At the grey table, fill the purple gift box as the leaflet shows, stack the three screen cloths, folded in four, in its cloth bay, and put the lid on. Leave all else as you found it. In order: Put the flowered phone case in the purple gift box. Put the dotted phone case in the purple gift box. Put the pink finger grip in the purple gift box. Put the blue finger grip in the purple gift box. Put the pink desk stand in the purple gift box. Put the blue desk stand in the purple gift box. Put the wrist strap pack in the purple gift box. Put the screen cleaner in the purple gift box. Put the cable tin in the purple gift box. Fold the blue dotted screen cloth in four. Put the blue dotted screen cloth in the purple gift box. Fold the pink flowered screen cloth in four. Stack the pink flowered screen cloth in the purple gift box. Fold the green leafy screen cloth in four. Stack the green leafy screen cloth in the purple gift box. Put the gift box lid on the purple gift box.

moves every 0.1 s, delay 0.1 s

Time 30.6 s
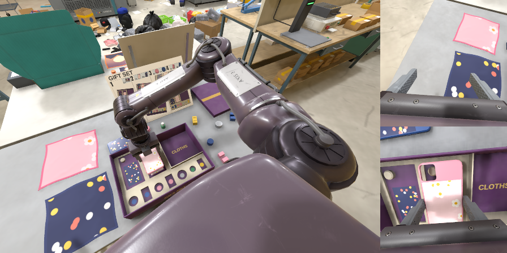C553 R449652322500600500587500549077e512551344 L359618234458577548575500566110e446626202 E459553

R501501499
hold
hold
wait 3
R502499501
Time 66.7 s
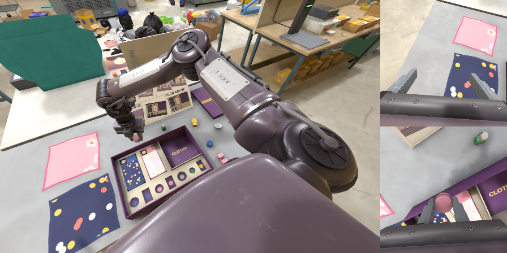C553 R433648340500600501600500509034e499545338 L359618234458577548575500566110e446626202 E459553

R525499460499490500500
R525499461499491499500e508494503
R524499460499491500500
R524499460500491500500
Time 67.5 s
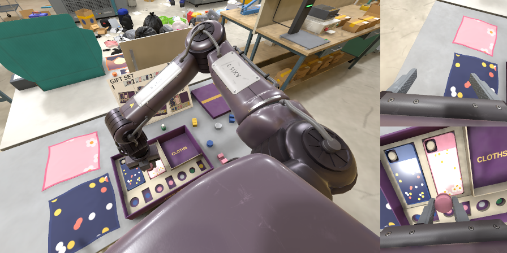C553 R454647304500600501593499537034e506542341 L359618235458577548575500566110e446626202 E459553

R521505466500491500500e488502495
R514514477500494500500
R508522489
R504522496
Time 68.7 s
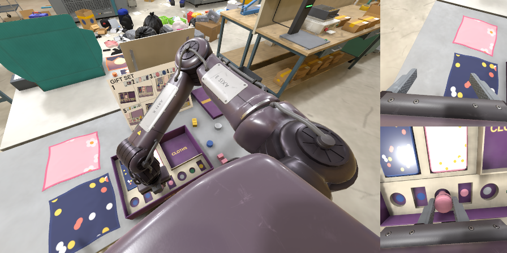C553 R462659290500600500587500548034e500550339 L359618235458577548575500566110e446626202 E459553

R499500501
hold
hold
R501503500
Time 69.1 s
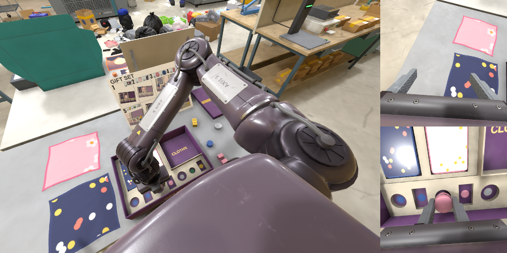C553 R462659290500600500588500548034e500550339 L359618235458577548575500566110e446626202 E459553

R501507499
R500508499
R501507500
R501504500
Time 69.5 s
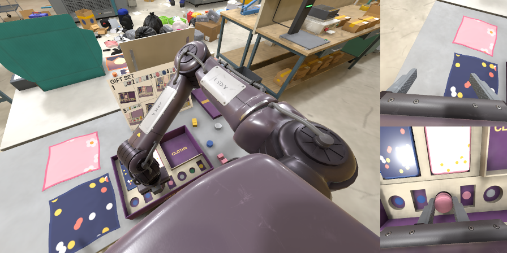C553 R462662290500600500588500548034e499552339 L359618235458577548575500566110e446626202 E459553

hold
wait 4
R501500500
R501501500
R501502500
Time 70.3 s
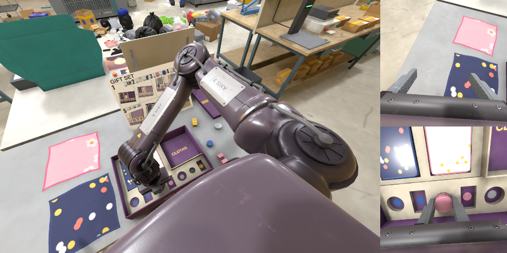C553 R462663290500600500588500548034e499552339 L359618235458577548575500566110e446626202 E459553

R501502499
R501502499
R501502500
R501503500
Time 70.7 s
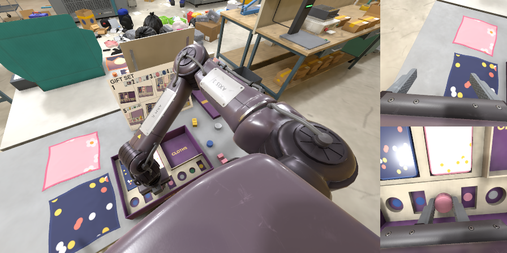C553 R462664290500600500587500548034e499553338 L359618235458577548575500566110e446626202 E459553

R501503500
R501503500
R501500500
hold
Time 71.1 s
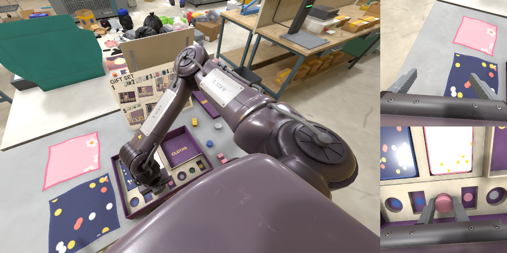C553 R461664290500600500588500548034e499554339 L359618235458577548575500566110e446626202 E459553

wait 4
R501499500
hold
R502499499
hold
hold
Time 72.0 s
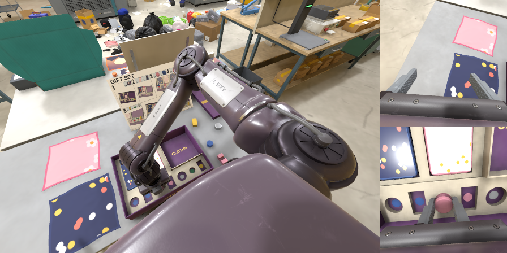C553 R462664290500600500588500548034e499554338 L359618235458577548575500566110e446626202 E459553

R501500499
hold
hold
R501499500500500500508
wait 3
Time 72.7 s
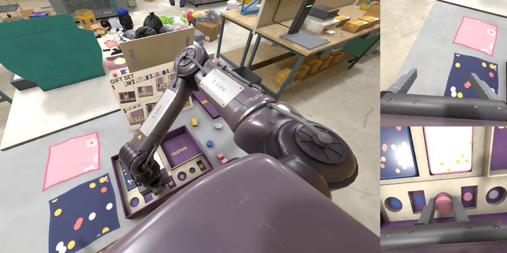C553 R462664289500600500587499548037e499554338 L359618235458577548575500566110e446626202 E459553

hold
hold
R501489499
R502478500
R504472502499500501500
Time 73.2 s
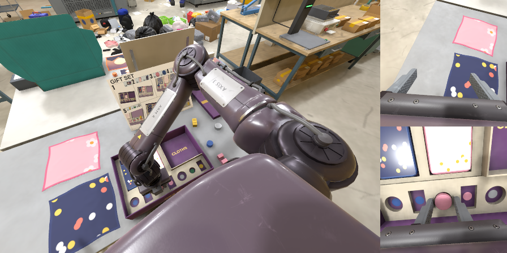C553 R462662289500600500588500548042e499553338 L359618235458577548575500566110e446626202 E459553

R507471505499500501503
R516479514
R524489523500500500504
R530496529e541489512
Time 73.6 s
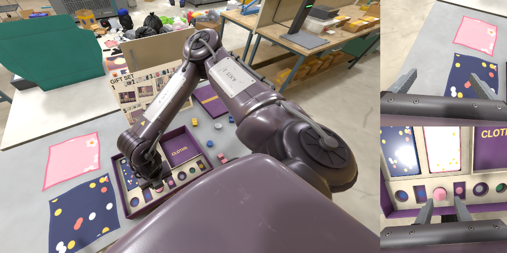C553 R465651293499600500588501548042e507545342 L359618235458577548575500566110e446626202 E459553

R532499531500499500505
R533500530e550502508
R532500530e555510505
R532500530e560510501
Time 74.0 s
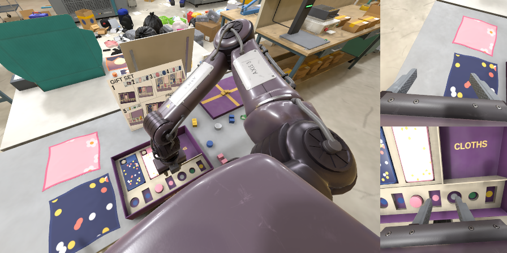C553 R478650306499600499587501549047e528543347 L359619235458577548575500566110e446626202 E459553

R532500531e556510496
R532500531e553506491 Le499500501
R532500531501501500504e550506487
R531500530
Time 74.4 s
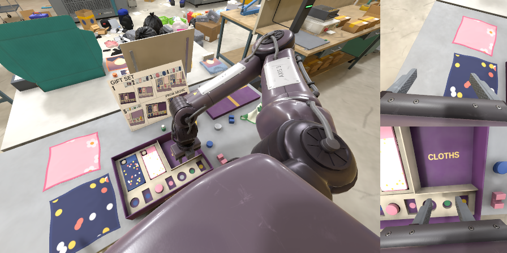C553 R492651320499600499587501549047e553547345 L359619235458577548575500566110e446626203 E459553

R531499530500500500505
R532500530
R532500531501500499506
R532500531501500499500
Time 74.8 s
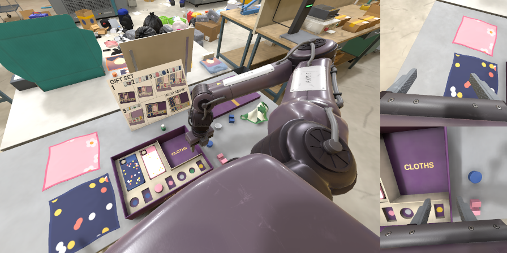C553 R504650332499600499587501549052e573549336 L359618235458577548575500566110e446626202 E459553

R530501530
R525507525
R520514518
R511522510
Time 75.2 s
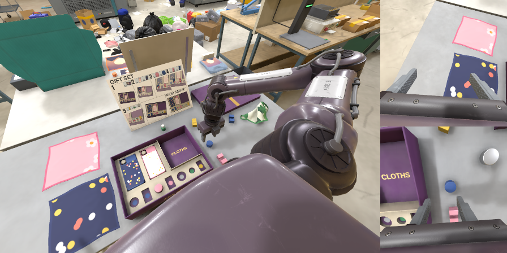C553 R519652347499600500587501549053e583552329 L359618235458577548575500566110e446626202 E459553

R503527503
R500525499
R500518498e493505504
R500509498
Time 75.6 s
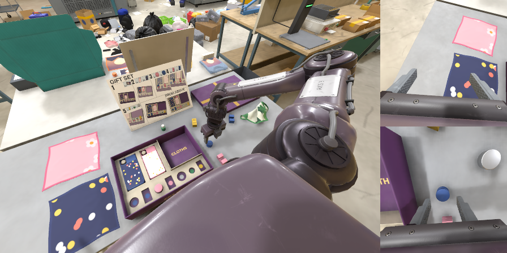C553 R522663350500600500587500549053e581553331 L359618235458577548575500566110e446626202 E459553

hold
hold
hold
hold
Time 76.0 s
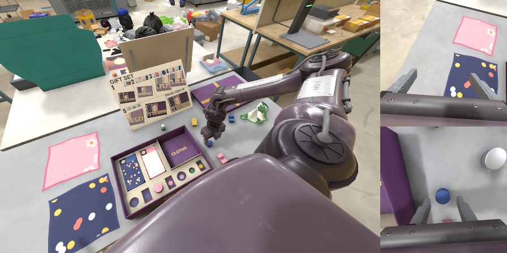C553 R522666350500600500587500549053e580554331 L359618235458577548575500566110e446626202 E459553

hold
hold
R499499498
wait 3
R500502499
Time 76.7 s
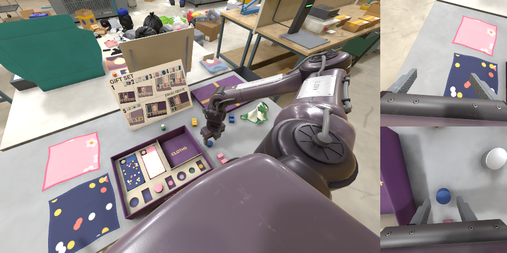C553 R522665349500600500587500549053e580554331 L359618235458577548575500566110e446626202 E459553

R500505499500500500497
R500508499
R501511498
R500512498
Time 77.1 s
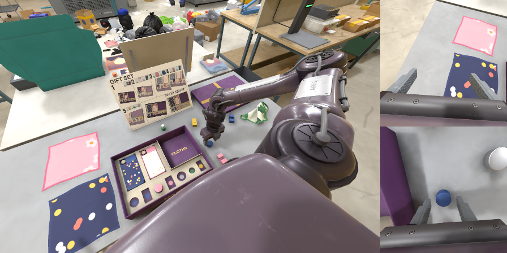C553 R522669350500600500587500549050e579554332 L359618235458577548575500566110e446626202 E459553

R500511499500500500497
R500508499
R500505498501500500497
hold
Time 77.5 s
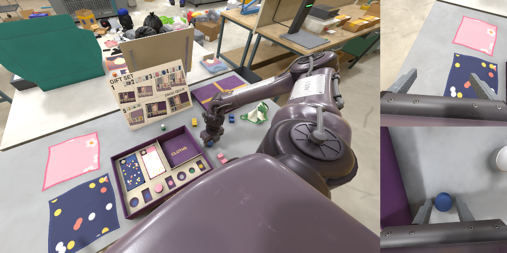C553 R522673349500600500587500549044e577555334 L359618235458577548575500566110e446626202 E459553

R500500499500500500500
R500499499
hold
hold
hold
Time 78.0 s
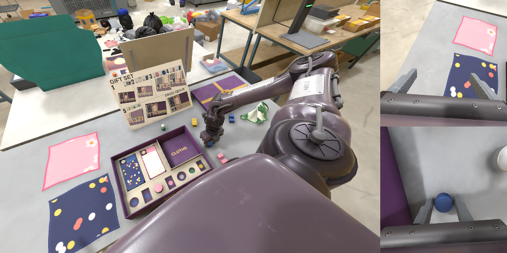C553 R522674349500600500587500549044e576555334 L359618235458577548575500566110e446626202 E459553

R500499499500500500497
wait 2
R500499499500500500497
hold
R500499499500500500497
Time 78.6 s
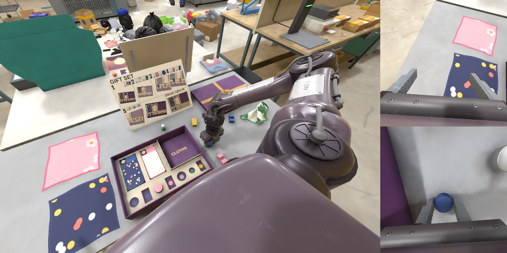C553 R522674349500600500587500549039e576555334 L359618235458577548575500566110e446626202 E459553

hold
R500499499501500500497
hold
R501499498500500500497
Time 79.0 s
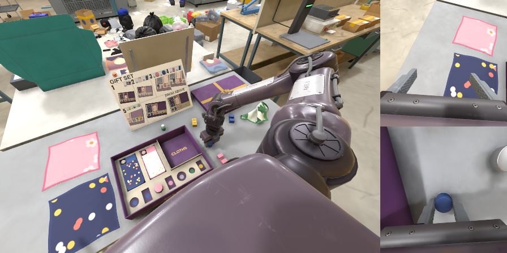C553 R522674349500600500587500549034e576555334 L359618235458577548575500566110e446626202 E459553

hold
hold
hold
hold
R500488499
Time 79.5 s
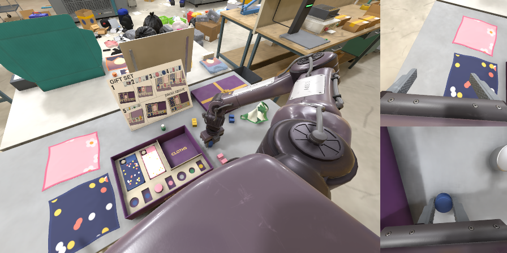C553 R522674349500600500587500549034e577555334 L359618235458577548575500566110e446626202 E459553

R500476499
R499466499
R499460498
R497460496
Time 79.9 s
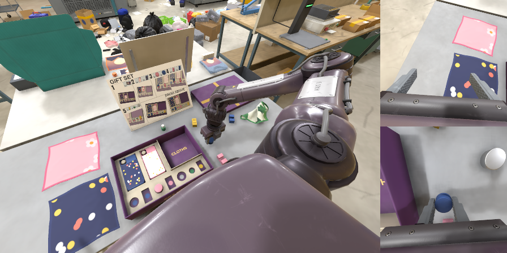C553 R522662349500600500587500549034e581554331 L359618235458577548575500566110e446626202 E459553

R493464493500502500500
R485475486500508500500
R476487479500514499500
R471495474500516499500
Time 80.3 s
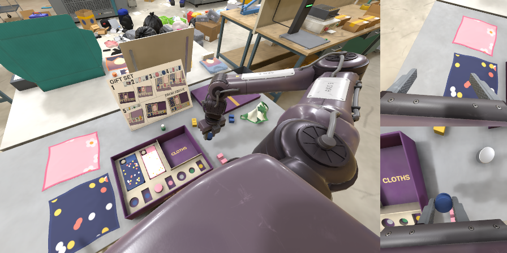C553 R518650346499600500590501544034e584552328 L359618235458577548575500566110e445626202 E459553

R469499472500517500500
R469500471500517500500
R469499471500517500500e465499521
R469499471499517501500e462498518
